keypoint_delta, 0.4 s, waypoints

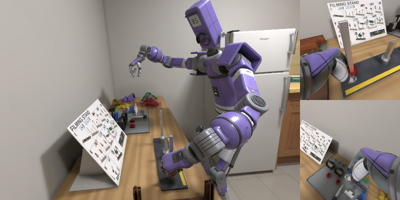R -114 121 1230, 6 97 -25, -97 0 -26, 11, tips 15 28 124, 15 65 125, 6 43 74, -10 41 65. L 59 430 546, 0 90 43, 100 0 0, 22, tips 17 -22 125, 15 -72 125, 7 -44 65, -10 -41 58. Base. Camera 1283, -2 25 97, 100 6 0

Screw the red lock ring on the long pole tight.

R500500500504501502496501499t500500500i500500500m500500500r500500500 L502499501500500502490500498t500504500i500496500m500500501r500500500 B500500500
